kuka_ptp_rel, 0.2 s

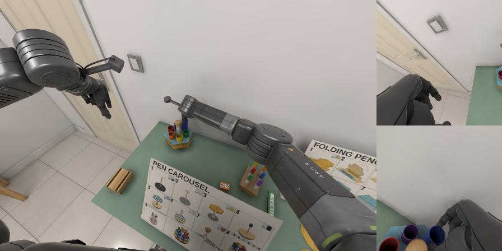R joints 71 -1 -81 56 36 -65 83, 621 76 160, 5 22 -97, 97 -25 0, 17, tips 16 24 124, 16 68 126, 7 45 63, -10 42 56, -22 41 51. L joints 104 68 -80 128 71 -100 80, 398 303 400, 0 0 -100, -90 -43 0, 26, tips 15 -19 124, 15 -75 126, 7 -43 74, -10 -40 66, -22 -39 59. Torso joints 396. Base. Head 5 46. Camera 73 10 689, 69 6 -72, 9 -100 0

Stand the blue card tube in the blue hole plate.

R: PTP_REL {A1 -0.03, A2 -0.04, A3 0.00, A4 -0.10, A5 -0.02, A6 0.06, A7 -0.03}
R: GRIP(1.9)
L: GRIP(25.8)
